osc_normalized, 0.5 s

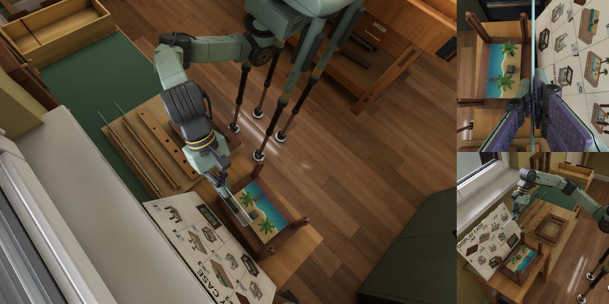R 708 372 300, 1 55 -83, 100 -3 0, 2. Base. Camera 833 483 894, -30 -27 -91, -77 64 7

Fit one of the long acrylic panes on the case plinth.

[-0.138, 0.492, -0.036, 0.051, 0.003, -0.034, 1.00, 0.000, 0.000, 0.000]
